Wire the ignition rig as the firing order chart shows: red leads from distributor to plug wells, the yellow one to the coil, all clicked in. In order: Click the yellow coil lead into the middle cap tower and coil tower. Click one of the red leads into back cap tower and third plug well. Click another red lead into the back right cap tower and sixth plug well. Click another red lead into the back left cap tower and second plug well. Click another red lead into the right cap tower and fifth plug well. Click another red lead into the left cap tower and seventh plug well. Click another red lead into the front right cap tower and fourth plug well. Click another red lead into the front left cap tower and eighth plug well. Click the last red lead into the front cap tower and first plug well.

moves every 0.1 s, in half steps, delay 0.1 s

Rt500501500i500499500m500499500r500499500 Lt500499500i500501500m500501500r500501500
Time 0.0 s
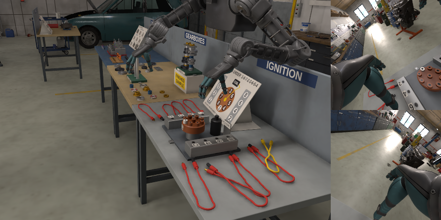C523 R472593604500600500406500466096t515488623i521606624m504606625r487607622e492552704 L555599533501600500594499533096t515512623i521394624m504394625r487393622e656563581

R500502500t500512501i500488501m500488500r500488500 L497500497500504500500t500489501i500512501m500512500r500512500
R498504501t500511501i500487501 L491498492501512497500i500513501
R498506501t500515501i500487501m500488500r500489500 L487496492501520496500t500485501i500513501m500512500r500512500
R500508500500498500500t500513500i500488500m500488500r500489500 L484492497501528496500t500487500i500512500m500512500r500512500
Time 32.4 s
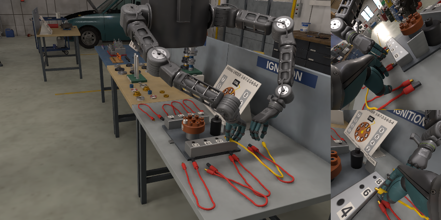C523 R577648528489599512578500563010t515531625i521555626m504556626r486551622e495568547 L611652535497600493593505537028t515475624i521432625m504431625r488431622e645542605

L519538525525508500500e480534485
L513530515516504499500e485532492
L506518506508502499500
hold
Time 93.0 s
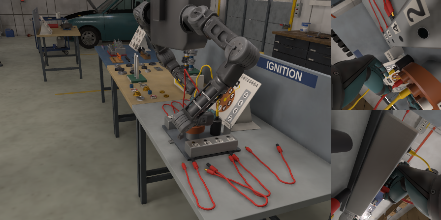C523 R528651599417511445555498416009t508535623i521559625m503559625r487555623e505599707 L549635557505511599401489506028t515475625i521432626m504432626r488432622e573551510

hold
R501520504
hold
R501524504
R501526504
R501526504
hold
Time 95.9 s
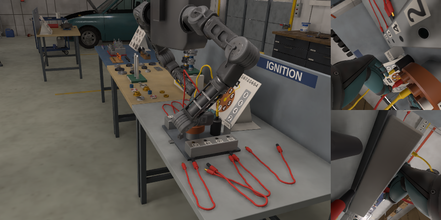C523 R528652599417511445555499417008t507536623i522559625m503559625r487555622e504600706 L549635557505511599401489506028t515475625i521432626m504432626r488432622e573551510

R503500501t503509497i499494498m500497499r500499500
R503490501t500499500i500501500m500501500r500501500
R504482499t500497500i501503500m500503500r500503500
R504484499t499495500i501504500m500505500r500506500
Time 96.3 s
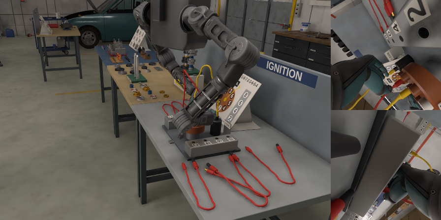C523 R528652599417512445555500417012t509534623i521561626m503560626r487555622e505599708 L549635557505511599401489506028t515475625i521432626m504432626r488432622e573551510

Rt502493500i500507499m500507499r501511499
Rt505494501i500505500m500505500r500509499
R500500500t506496501i499502500r500507499
Rt504499501
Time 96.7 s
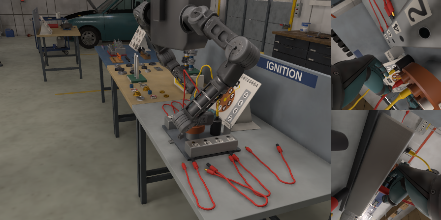C523 R529650599417512445555500417026t511526624i522567625m503567625r488565622e505599708 L549635557505511599401489506028t515475625i521432626m504432626r488432622e573551510

Rt502501500m501500500r500501500
hold
Rt501506500i500495500m500494500r500496500
Rt501505500r500495500
Ri500494500m500494500
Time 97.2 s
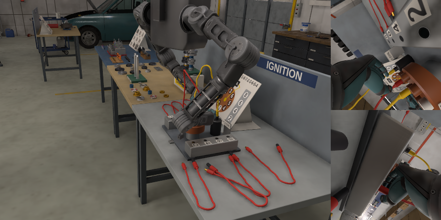C523 R529650599417512445555500417021t514529624i521564626m504564626r487565621e505599708 L549635557505511599401489506028t515475625i521432626m504432626r488432622e573551510

R500502500t500504500i500494500m500494500r500495500
Rt500499500i500494500m500494500r500495500
Ri500499499m500494499r500495500
Rt501506498i500496498m500498498r500493500
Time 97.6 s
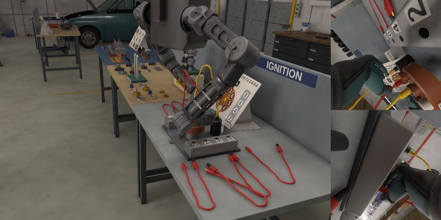C523 R529650599417512445555500417014t514530625i521559626m504558626r487559621e505599708 L549635557505511599401489506028t515475625i521432626m504432626r488432622e573551510

Rt502519495i500492497m501497498
Rt503527490i499486495m501495497
Rt503527490i499485494m501493496
Ri499484494m500492496r500497500
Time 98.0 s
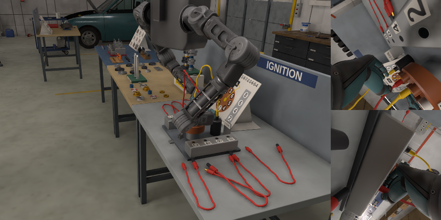C523 R528650599417512445555500417010t515533624i521558625m504558625r487555622e505599708 L549635557505511599401489506028t515475625i521432626m504432626r488432622e573551510

R503500501
Rt503526490m500492497
Ri499484494
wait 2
R503504501t504531487i498481492m501490496r501497499
R501506502t505534484i498479491m501488495
R501510502t505535483i498478490
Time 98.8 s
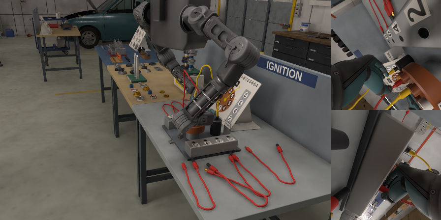C523 R528650599417512445555500417009t514533624i521557626m504557626r487554623e505599708 L549635557505511599401489506028t515475625i521432626m504432626r488432622e573551510

R501514502t505536483m500488494r500496499
R501514504
R501514504
R501514504
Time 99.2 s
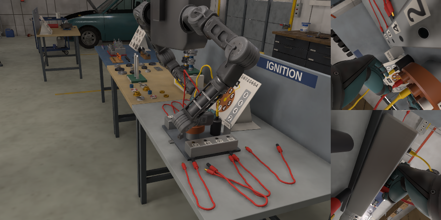C523 R528651599417512445555500417008t511534624i517558625m503557626r487553623e505599707 L549635557505511599401489506028t515475625i521432626m504432626r488432622e573551510

R501514504
R501514504
hold
hold
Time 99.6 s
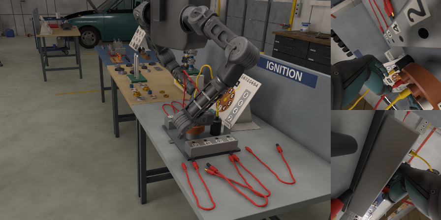C523 R528652599417512445555499417008t511534624i517558625m503557626r487553623e505600707 L549635557505511599401489506028t515475625i521432626m504432626r488432622e573551510

R501506504
R501502502
R503498501
R503496501
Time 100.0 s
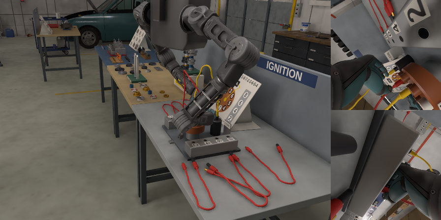C523 R528652599417512445555500417008t512534624i517558625m503557626r487553623e505599707 L549635557505511599401489506028t515475625i521432626m504432626r488432622e573551510

R503496501
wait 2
Rt507532485i503479491m502490495r500499499 Li500499500
Rt504517494i503489495m501498497r500505500
R504496501t503499499i504503499m500507499r501510499
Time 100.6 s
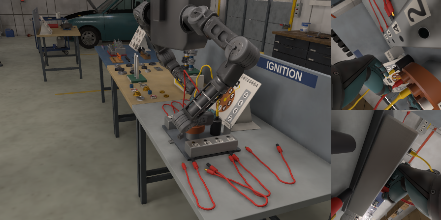C523 R528651599417512445555500417009t513534624i518559625m504558625r487555623e505599708 L549635557505511599401489506028t515475625i521432626m504432626r488432622e573551510

Rt503493501i504508500m500509500r501515500
Rt502492501i502509500m501509500r501511499
Rt502493501i502508500
Rt500497500i501503500m500502500
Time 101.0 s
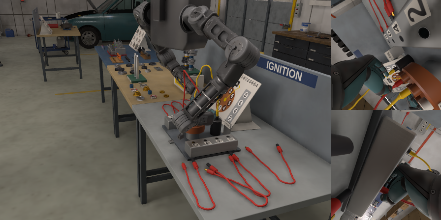C523 R529651599417512445555500417026t515527624i521567625m504567625r488567622e506599708 L550635557505511599401489506028t515475625i521431626m504432626r488432622e573551510

Ri500499500
R500500500t500501500
R503498501t500501500
R508498506
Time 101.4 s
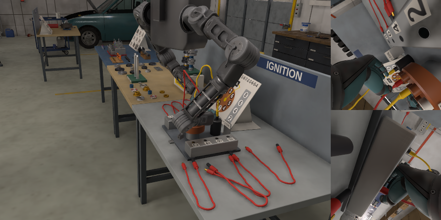C523 R529651599417512445555500417026t515526624i521567625m504567625r488568621e506599708 L549635557505511599401489506028t515475625i521431626m504432626r488432622e573551510

R516494511e501498502
R519486521
R517474532 L501500497
R508458550 L501502496499498498500
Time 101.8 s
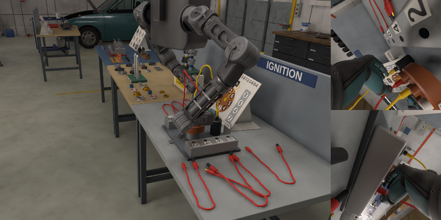C523 R532648603417512445555500417025t515527624i521566625m504567625r488568621e506598711 L549635557505511599401489506028t515475625i521431626m504432626r488432622e573551510

R496442566 L500502494497496497500
R487428576497500499500 L496498493496494493500
R480420580495500497500e460466589 L492494490492492490500
R472414576485500494500 L487490485490488489500
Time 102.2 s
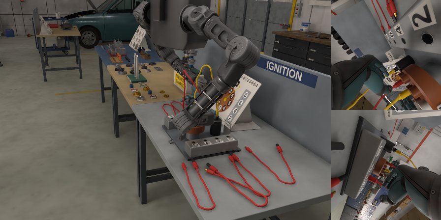C523 R530634617418513445556498417025t515527624i521566625m504567625r488568621e502591727 L549634556501514599400493502028t515475625i521431626m504432626r488432622e573550510

R464412571475500489500 L483486480487486487500
R457416560465496484500 L478480478486484483500
R451424550463494483500 L473478475488484483500
R447432536463490483500 L469474475488484483500
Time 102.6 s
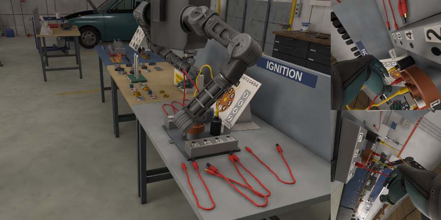C523 R522618630420510440556476421025t515527624i521566625m504567625r488568621e486587739 L544631551493523597400504492028t515475625i521431626m504432626r488432622e575547509

R448440528463486483500e406496516 L467470475486484483500
R447448519465482482500e402496509 L467468475484482482500
R445454512468480481500e405494506 L462466474484482482500
R443460506471476482500 L460466475486482483500
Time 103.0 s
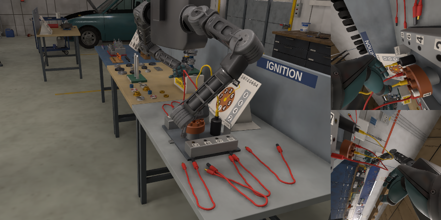C523 R512606634429505430560452436025t515527624i521566625m504567625r488568621e467585743 L537625546485535592403514479028t515475625i521431626m504432626r488432622e577544509

R442464504474472483500 L460464475486482483500
R443470500478468484500 L460462475486482482500
R442476496482466485500 L458460474484482482500
R442480491487464485500 L458460474484482482500
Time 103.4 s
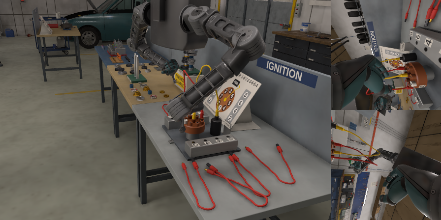C523 R501599634446500416565436458025t515527624i521566625m504567625r488568621e449580743 L528618541479547586409523465028t515475625i521431626m504432626r488432622e578541509

R442484490491462486500 L456460474484482484500
R441488486498462486500 L456460476486482483500
R440490484502462487500 L456460476484480484500
R439494482506462487500 L456462476484480482500
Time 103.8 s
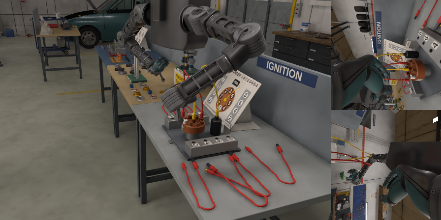C523 R490597631471502404566429478025t515527624i521566625m504567625r488568621e433571742 L519610535474558577418528451028t515475625i521431626m504432626r488432622e579538509

R441498481509462489500 L456462476484482484500
R441502479515462489500 L456462476484482484500
R440504478517464488500 L459460478484482484500
R439504474522466489500 L459460478484482484500
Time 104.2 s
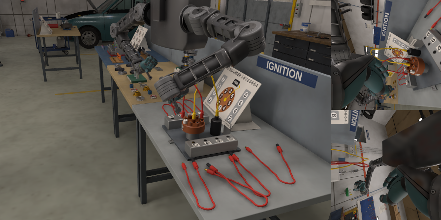C523 R479597626497512401565425489025t515527624i521566625m504567625r488568621e423560741 L511603530473570566428531438028t515475625i521431626m504432626r488432622e578537509

R440506471525468492500 L460462480487484485500
R440508471529470493500 L458464480487484485500
R439512469531474492500 L460464480485482486500
R441512467534476493500e467480475 L460464480485482486500
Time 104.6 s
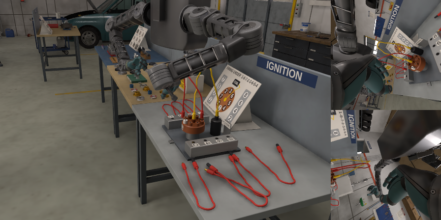C523 R467600620521533408563424487025t515527624i521566625m504567625r488568621e417554738 L501595525474580554442531425028t515475625i521431626m504432626r488432622e576536508

R440512465536478495500e465482469 L462464481485484486500
R439514463536480495500e464486466 L460464481485484486500
R439516461539484496500 L463466483485484486500e482488491
R442516458539486498500 L463466483485482486500
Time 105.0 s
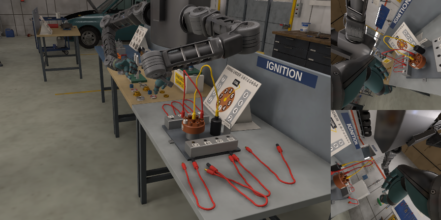C523 R457604614533551421564426478025t515527624i521566625m504567625r488568621e409552731 L495589521476587544452529417028t515475625i521431626m504432626r488432622e572535506

R440514457541488497500 L463466483485482486500
R439516455542492499500 L463466483485482486500
R440516452542496501500 L463466483485484486500
R441516450542498501500 L463466485485484486500
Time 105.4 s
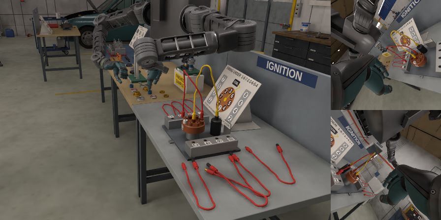C523 R443608604538573444566436460025t515527624i521566625m504567625r488568621e401548719 L486581517482594530467523409028t515475625i521431626m504432626r488432622e568534505

R441516448542500501500 L466468486485484486500
R440518444541504503500 L465468484486482488500
R441518441542506505500 L465468484485482486500
R442518439540510508500 L466468486485480486500
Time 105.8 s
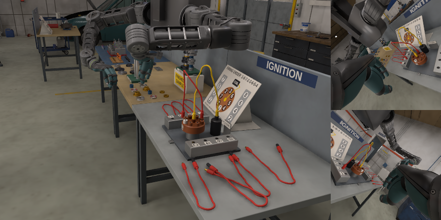C523 R433612595536586463566449445025t515527624i521566625m504567625r488568621e394542703 L481576514487597520478517404028t515475625i521431626m504432626r488432622e562533503

R443516435540514508500e477446396 L467468488483480487500
R445518429539516508500 L468468487483480487500
R446518425535518512500 L468468487482482485500
R451518419533522512500 L471470488482480485500
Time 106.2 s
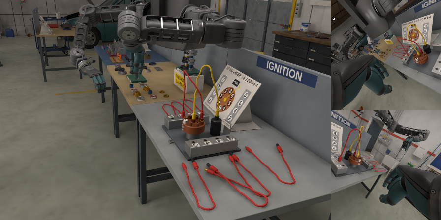C523 R421616582528595485562470427025t515527624i521566625m504567625r488568621e390532681 L474569510496600508493507401028t515475625i521431626m504432626r488432622e556531502

R455518414532526513500 L474472492482478485500
R465520406527530512500 L479474494482478485500
R475520397523532513500 L483478499482478483500
R489520396519530513500 L491484505482478485500
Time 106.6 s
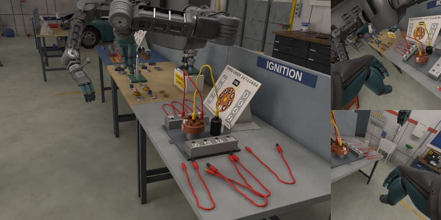C523 R413621564518598500547491412025t515527624i521566625m504567625r488568621e394526658 L470564509507600496508495400028t515475625i521431626m504432626r488432622e550528501

R508520401513528513500e545492399 L501492508483480487500
R524520419508520510500e536514425 L509498510489486491500
R533520441e527524449 L514504512
R526514464500504500500e516522472 L513504508
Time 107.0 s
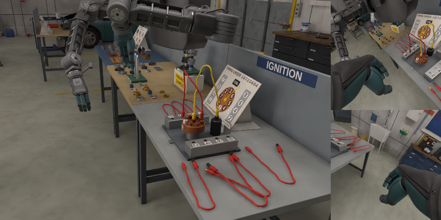C523 R416624547512599505535501406025t515527624i521566625m504567625r488568621e402527641 L471563510515598489518486403028t515475625i521431626m504432626r488432622e551527501

R513508483e507512489
Re501502502 L501502502500500500500
hold
hold
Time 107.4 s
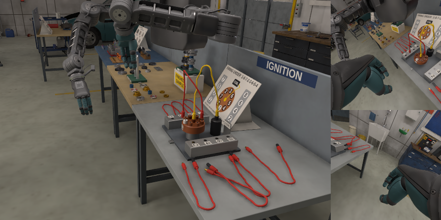C523 R418625545513599505534500406025t515527624i521566625m504567625r488568621e403528639 L472564511515598489518486403028t515475625i521431626m504432626r488432622e552527501

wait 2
L502498499
hold
L502498499
hold
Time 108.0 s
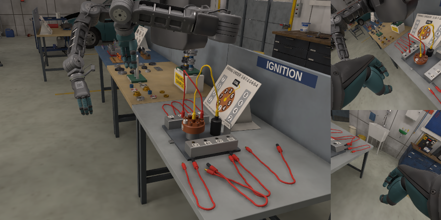C523 R418625545513599505534500406025t515527624i521566625m504567625r488568621e403529639 L473563511515598489518486403028t515475625i521431626m504432626r488432622e552527501

hold
B500500502
B500500506
B500500513
R502500499 B500500521
B500500529
